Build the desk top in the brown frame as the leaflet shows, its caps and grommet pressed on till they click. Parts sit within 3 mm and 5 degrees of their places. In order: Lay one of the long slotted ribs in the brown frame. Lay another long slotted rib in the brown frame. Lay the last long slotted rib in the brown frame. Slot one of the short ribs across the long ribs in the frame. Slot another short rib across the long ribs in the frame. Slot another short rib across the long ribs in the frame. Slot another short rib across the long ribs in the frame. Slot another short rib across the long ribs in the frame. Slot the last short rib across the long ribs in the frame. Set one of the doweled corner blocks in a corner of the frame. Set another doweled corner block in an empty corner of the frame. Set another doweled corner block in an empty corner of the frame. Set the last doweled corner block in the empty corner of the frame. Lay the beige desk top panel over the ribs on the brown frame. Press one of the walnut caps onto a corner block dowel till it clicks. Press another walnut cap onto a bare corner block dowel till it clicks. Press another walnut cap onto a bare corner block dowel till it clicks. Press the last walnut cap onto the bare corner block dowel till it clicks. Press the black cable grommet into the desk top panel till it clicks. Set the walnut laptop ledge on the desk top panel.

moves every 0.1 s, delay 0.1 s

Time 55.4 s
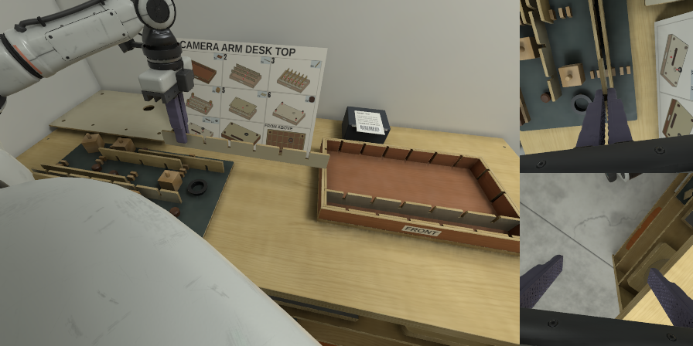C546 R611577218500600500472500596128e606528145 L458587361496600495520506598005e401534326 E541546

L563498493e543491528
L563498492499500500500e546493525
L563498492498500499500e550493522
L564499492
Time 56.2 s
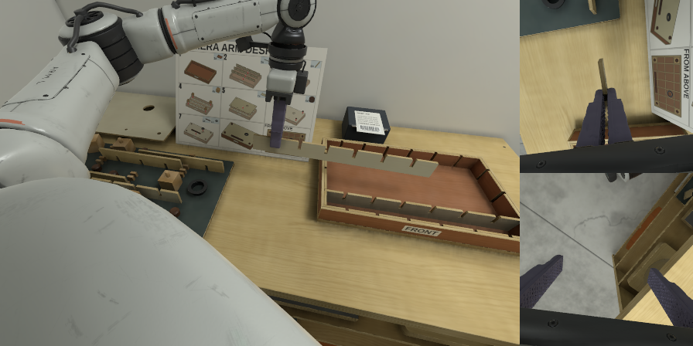C546 R611577218500600500472500596128e606528145 L514585354494599490520511597005e449529342 E541546

L564498493499500500500e562494492
L563498493499500500500e564494486
L557500494e558497482
L546504495500501499500
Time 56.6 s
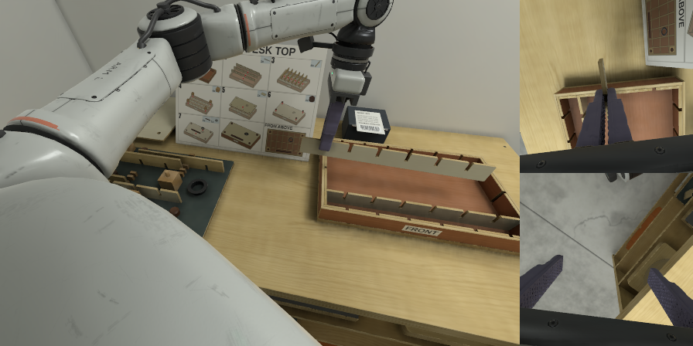C546 R611577218500600500472500596128e606528145 L542585351493599487519514597005e478527336 E541546

L527511498
L511515500500500499500
L502511502
L500504501
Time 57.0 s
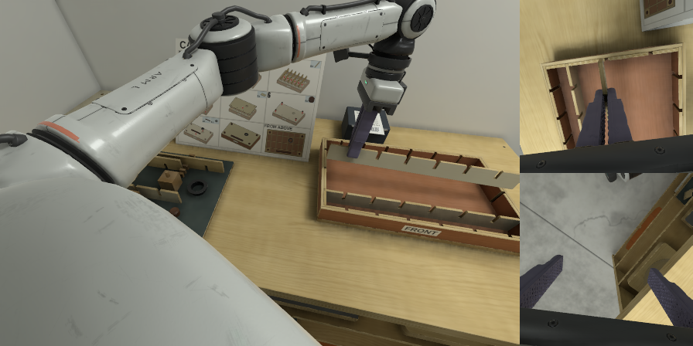C546 R611578218500600500471500596128e606528145 L552590349493599487520514597005e486529333 E541546

hold
hold
hold
L500501500
L500503500
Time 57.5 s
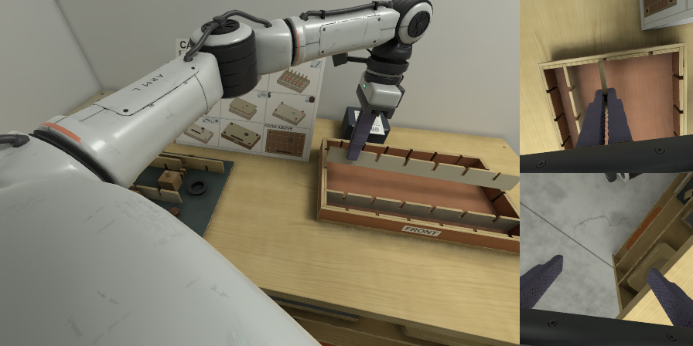C546 R611578218500600500472500596128e606528145 L552590350493599487520514597005e486530333 E541546

L500505500
L499505499500501500500
L499505499
L500505500500500500500
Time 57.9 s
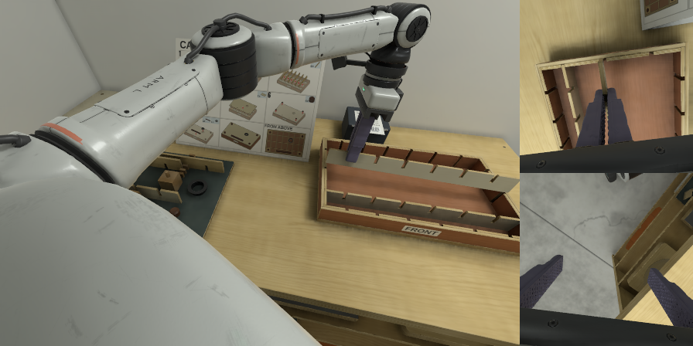C546 R611578218500600500472500596128e606528145 L552592349493599487521514597005e486531333 E541546

L500504501500499501500
L500502502
L500501502501498502500
L500501501
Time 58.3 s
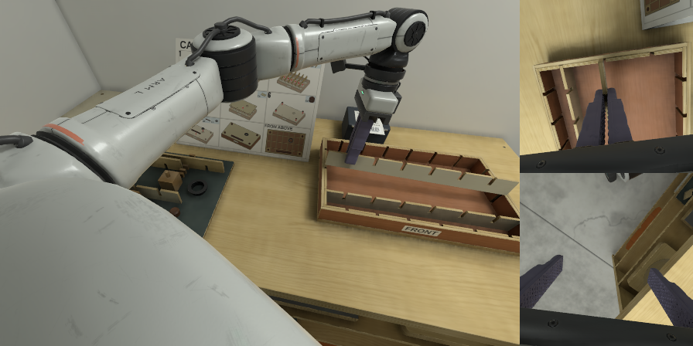C546 R611578218500600500472500596128e606528145 L552594350493599487520514597005e486531333 E541546

L500502500502499502500
L501503498503500500500
L502504497503500500500
L503504498502500500500
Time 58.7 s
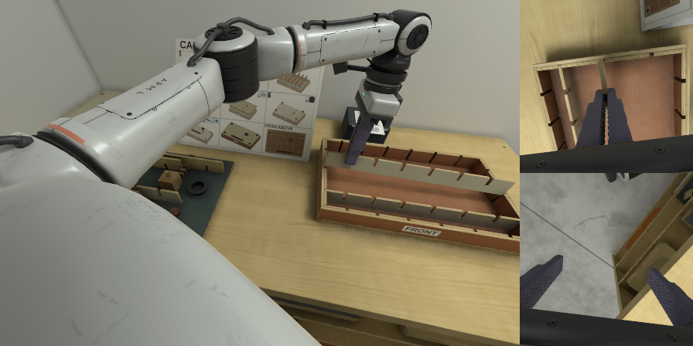C546 R611578218500600500472500596128e606528145 L552595349492599491519511598005e486531333 E541546

L503504498500500500500
L502504499498500499500
L501503499
L501503499498500500500
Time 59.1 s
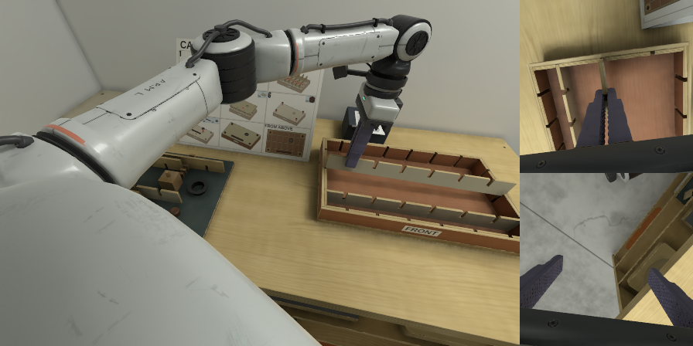C546 R611577218500600500472500596128e606528145 L553596349493599491519510598005e485532333 E541546

L502502500498500500500
L502502502498501500500
L503501503
L503502504499501500500
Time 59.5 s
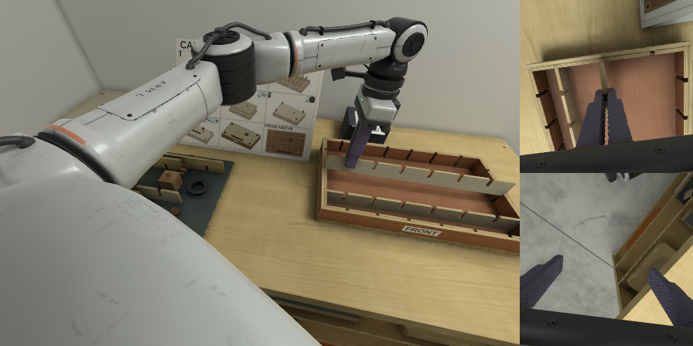C546 R611577218500600500472500596128e606528145 L553597350494599490520511597005e486533333 E541546

L502503503501501499500
L500504502503500499500
L499504500504499499500
L498504500505499499500
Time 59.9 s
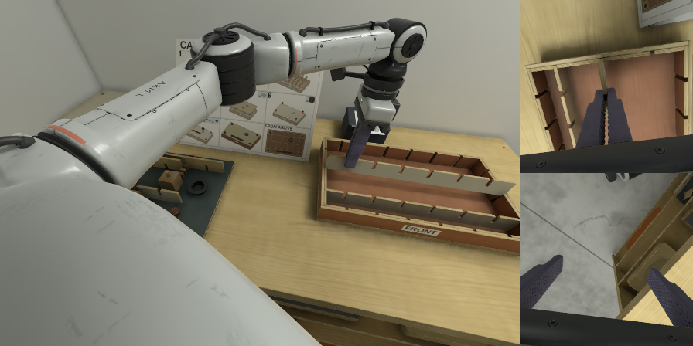C546 R611578218500600500472500596128e606528145 L553597350495600492521509597005e484533334 E541546

L498504499505500500500
L498505499503500500500
L498506499503500500500
L498506499503500501500e499498500
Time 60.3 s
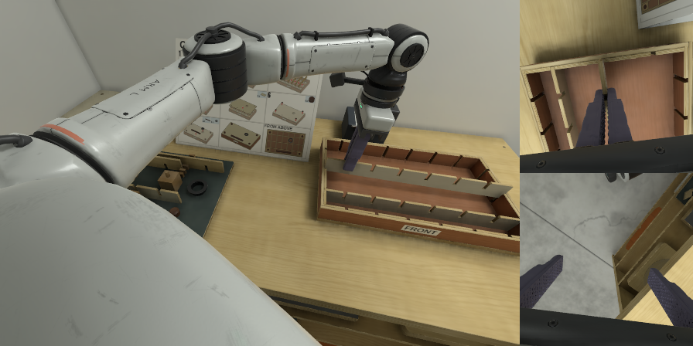C546 R611578218500600500472500596128e606528145 L552599350495600499520502598005e481533335 E541546

L498506499e499499500
L498506499e499502500
L498506499e499503500
L498507500e501504500
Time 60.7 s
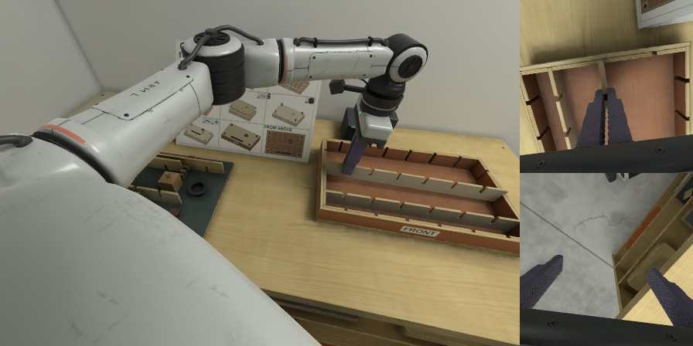C546 R611578218500600500471500596128e606528145 L552602349495600502521499598005e482534335 E541546

Re500500500 L498507499e501502500
L498507499500499501500
L498506500
L498506500
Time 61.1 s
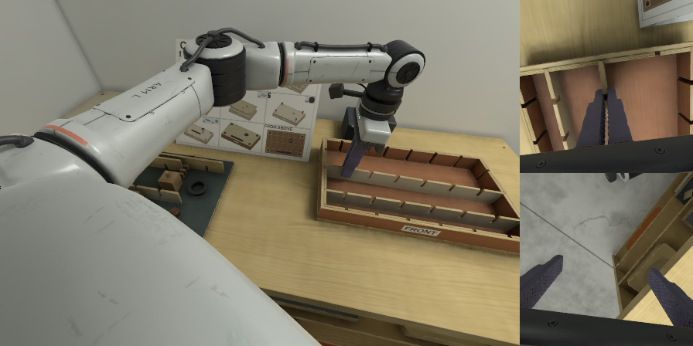C546 R611578218500600500472500596128e606528145 L552604349495600502520499598005e482534335 E541546

L498507500499500501500
L498507500500500501500
hold
hold
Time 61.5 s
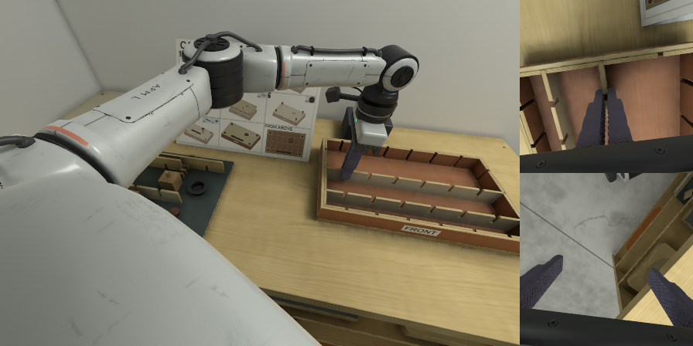C546 R611578218500600500472500596128e606528145 L552606350497600501520500598005e481535336 E541546

L500500500500500500500
hold
hold
hold
L500500500500500500515
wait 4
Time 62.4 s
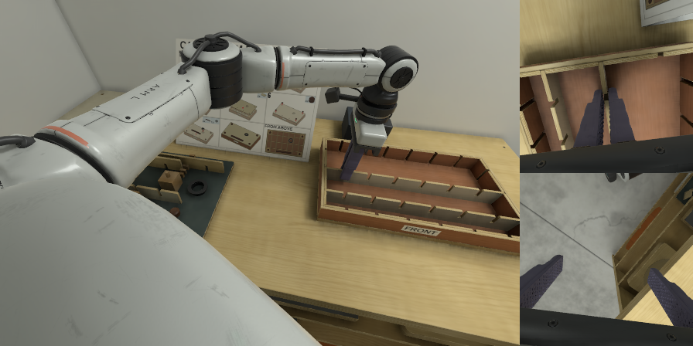C546 R611578218500600500472500596128e606528145 L552606350497600501520500598020e480535336 E541546

hold
L500498500
L500490500500500501500
L498481500500499501500
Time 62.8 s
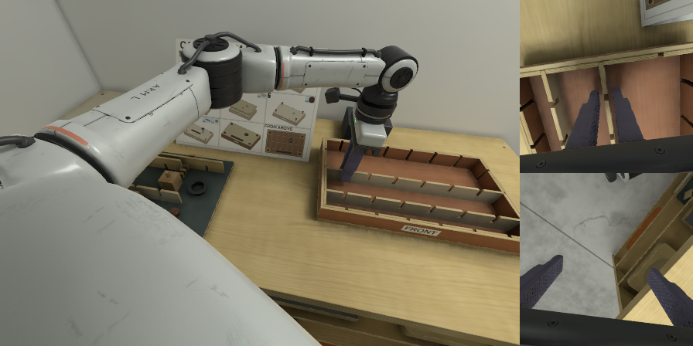C546 R611578218500600500472500596128e606528145 L552606350497600501520500598020e481535336 E541546

L495473499500496501500
L488470498500491500500
L475480497501480500500
L463492496501471500500e461494512
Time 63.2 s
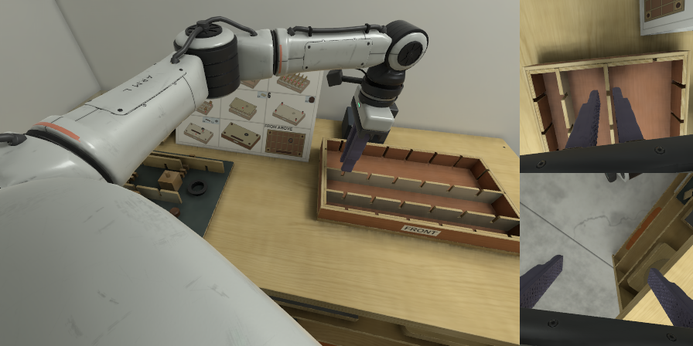C546 R611578218500600500472500596128e606528145 L548594349496600501509499600020e474530338 E541546

L458498495501467499500e456495511
L457499495501466499500
L457500494500466500500
L457499494500467500500
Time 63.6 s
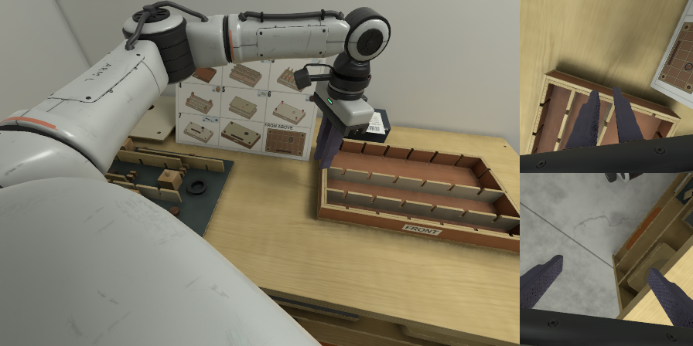C546 R611577218500600500472500596128e606528145 L530592347497600502460497592020e455528342 E541546

L457499495500467500500
L457499495500466500500
L457500495500466500500e459499495
L458499495501467500500
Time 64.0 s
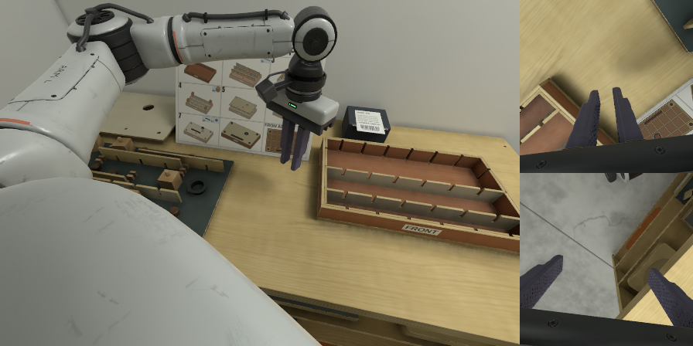C546 R611577218500600500472500596128e606528145 L511592344497600501420497560020e435529341 E541546

L458499494501467500500
L457499494500466500500
L457499495500466500500
L458499495500467500500
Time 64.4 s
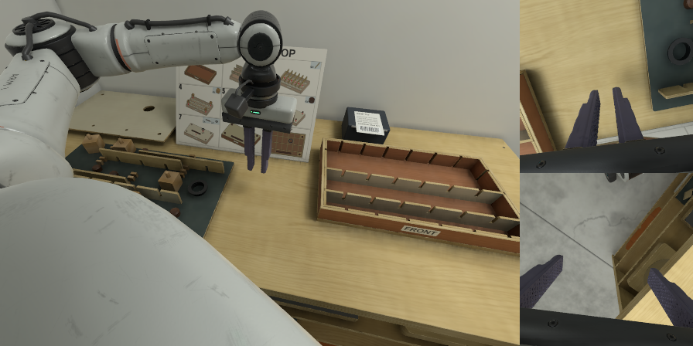C546 R611578218500600500472500596128e606528145 L492593342498600501401498513020e416531335 E541546

L458499495500467500500
L458499495500466500500
L458499495500466500500
L458499494500467500500
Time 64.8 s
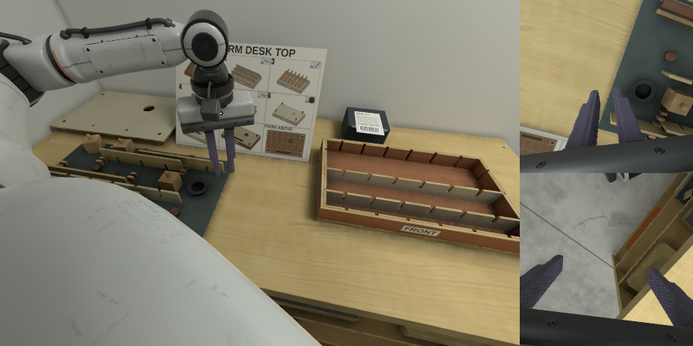C546 R611578218500600500472500596128e606528145 L473592340498600501408499462020e399534323 E541546

L457499494500467500500
L457499495500467501500e470509465
L458499495500467501500e474511465
L458499495500467500500e475512462
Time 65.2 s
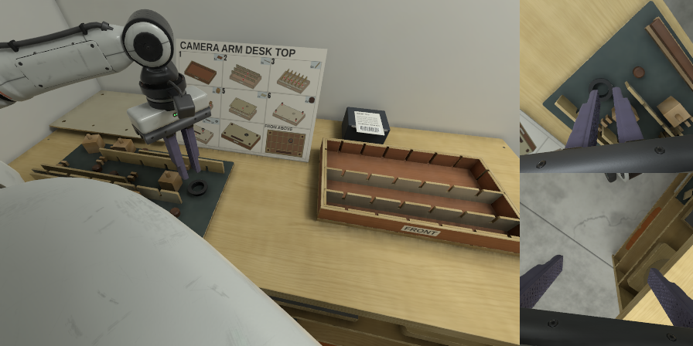C546 R611578218500600500472500596128e606528145 L454591337498600500438499421020e385538308 E541546

L461501495500468500500e480510464
L467504495500472501500e484508469
L479511498500483501500e490504479
L490516499e495502488
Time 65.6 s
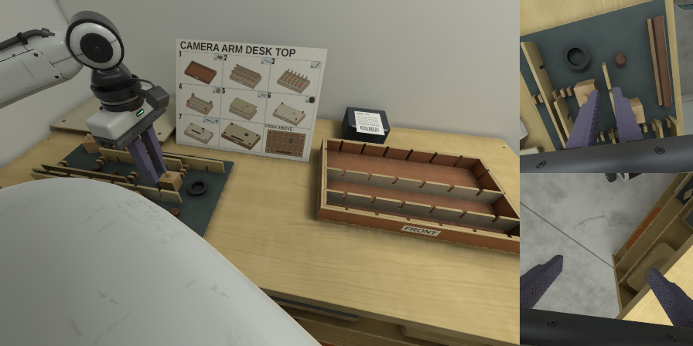C546 R611577218500600500472500596128e606528145 L438592335499600500478500402020e378541294 E541546

L497511500
hold
hold
hold
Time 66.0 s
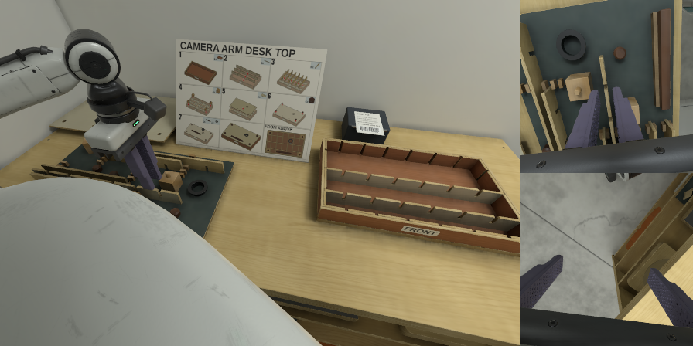C546 R611578218500600500472500596128e606528145 L437597335498600499480499402020e377542293 E541546

hold
L500507500501500499500
L501514500
L500518500500501499500
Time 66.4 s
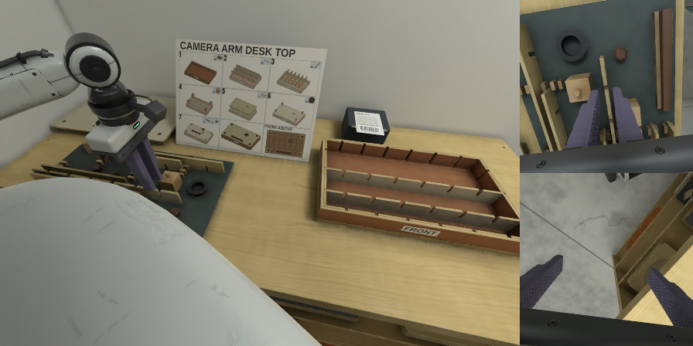C546 R611578218500600500472500596128e606528145 L437600335499600500480500402020e377542292 E541546

L500519500500501499500
L500518500
L500515500
L500508500
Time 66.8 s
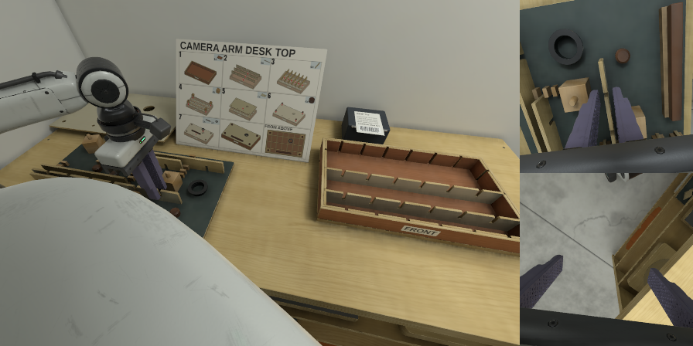C546 R611578218500600500472500596128e606528145 L437608335500600500479500402020e376541291 E541546

L500502500
hold
L500500500500500500494
hold
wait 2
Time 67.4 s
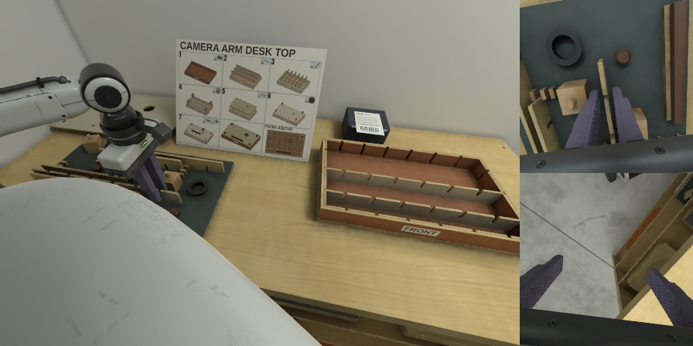C546 R611578218500600500472500596128e606528145 L437608335500600500479500402017e376541290 E541546

hold
hold
L500500500500500500486
hold
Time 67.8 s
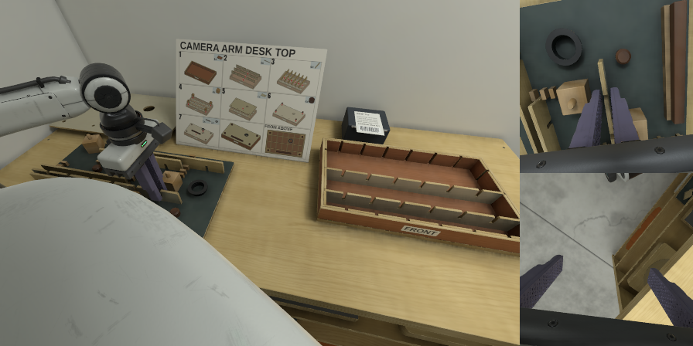C546 R611578218500600500472500596128e606528145 L437608335500600500479500402005e376541290 E541546

hold
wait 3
L500490501
L500479500e501505501
L500468500
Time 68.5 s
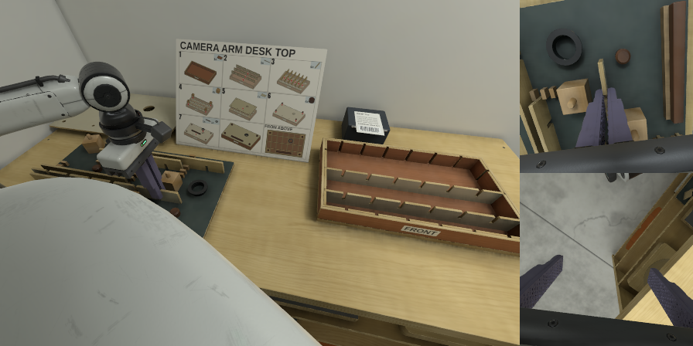C546 R611578218500600500472500596128e606528145 L437605335500600500479500402005e376542290 E541546

L499461501500499500500
L496457502500496501500e501491507
L491454505501492501500e500483505
Re500501501 L485449510502487501500e500479503
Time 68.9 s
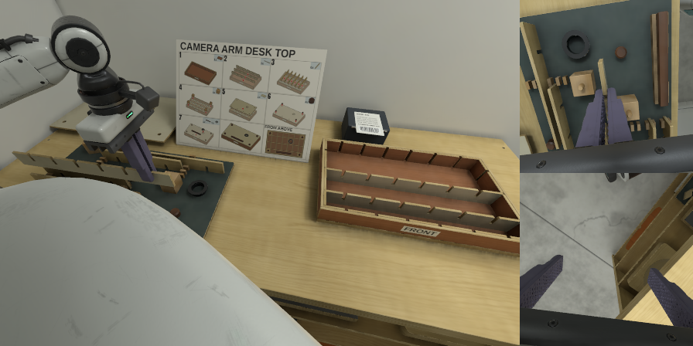C546 R611578218500600500472500596128e606529145 L436587336500600501484501401005e377539292 E541546

Re500500501 L479446512503482501500e501476501
L476451508503482501500e499475494
L475459501502483501500e497476487
L478474495502487501500e495479479
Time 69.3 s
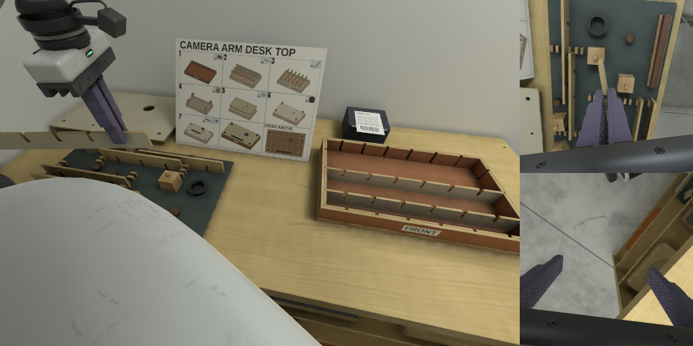C546 R611578218500600500472500596128e606528145 L425563339499600505512505401005e376528290 E541546

L483488492502491501500e495484476
L490496494e497491484
hold
hold
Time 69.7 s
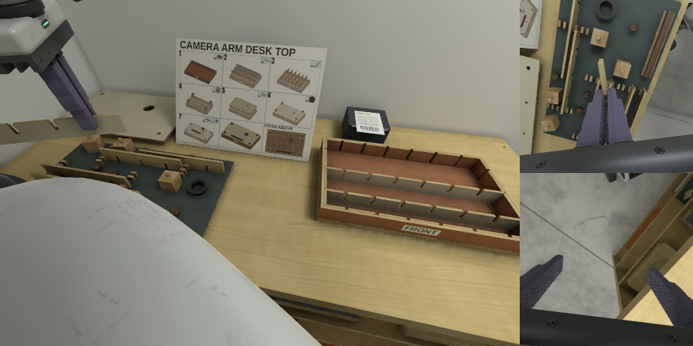C546 R611578218500600500472500596128e606528145 L421560337498600507520507402005e375524283 E541546

hold
hold
B500500495
B500500487
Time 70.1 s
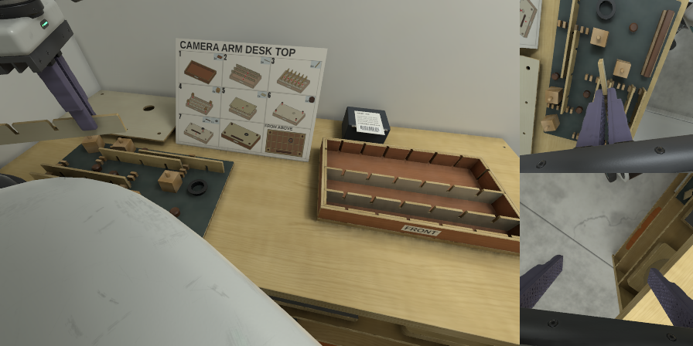C546 R611578218500600500472500596128e606528144 L421560337498600507520507402005e375524283 E541546

B500500478
L501500500 B500500469
R500500499 B500500460
B500500452
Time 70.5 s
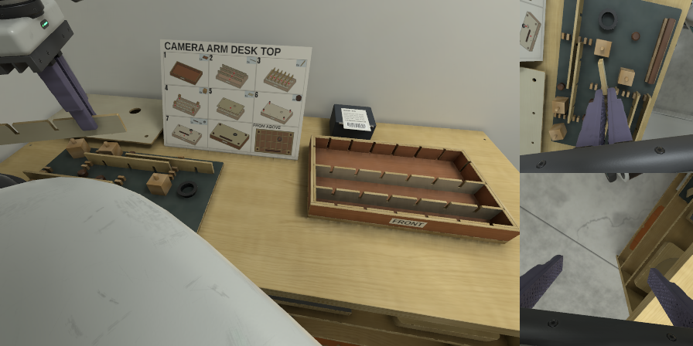C546 R611578218500600500472500596128e605528142 L421560337498600507520507402005e376524285 E541546

L501499500 B500500445
B500500439
B500500433
R500500499 L500500500 B500500429
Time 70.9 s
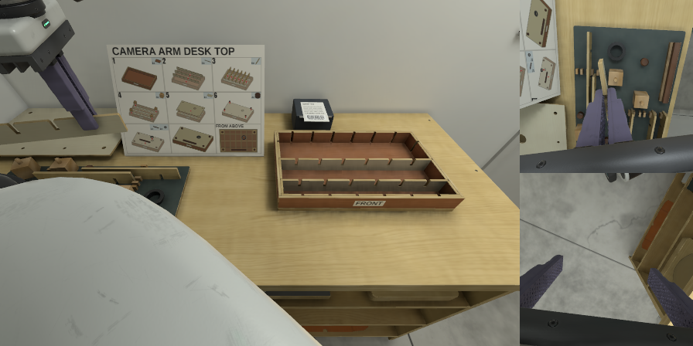C546 R611578217500600500472500596128e604528141 L421560337497600507520507402005e377523287 E541546

B500500425
B500500423
B500500421
B500500421
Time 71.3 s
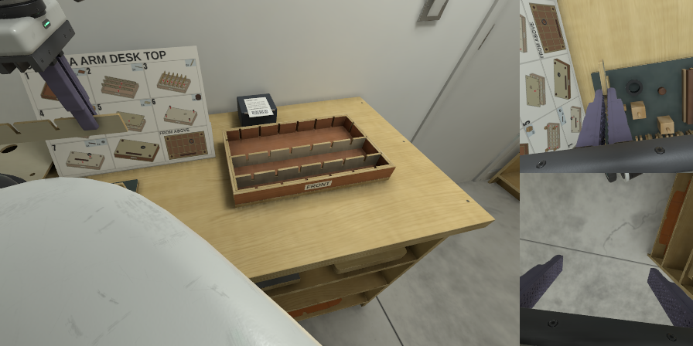C546 R611578217500600500472500596128e603529140 L421560337497600507520507402005e377523287 E541546

B500500421
B500500423
B500500426
B500500430
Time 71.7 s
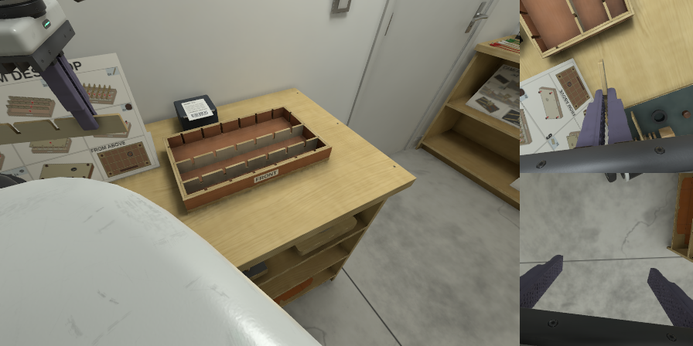C546 R611578217500600501472500596128e604529141 L421560337497600507520507402005e377523287 E541546

B500500435
B500500440
B500500447
B500500455
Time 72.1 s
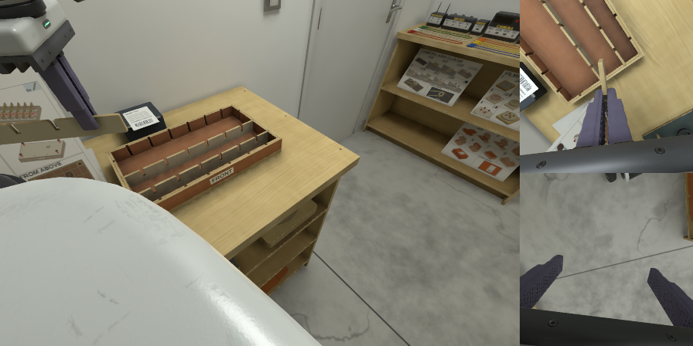C546 R611578217500600501472500596128e604529142 L421560337497600507520507402005e376523286 E541546

R500500501 B500500463
L499500500 B500500471
B500500480
B500500489
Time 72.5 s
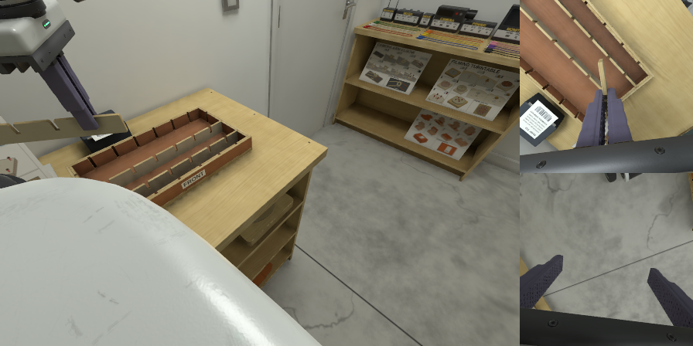C546 R611578218500600500472500596128e605528144 L421560337497600507520507402005e375524284 E541546

R500500501 L499500499 B502500496
B507500500
B516500501
B525500500
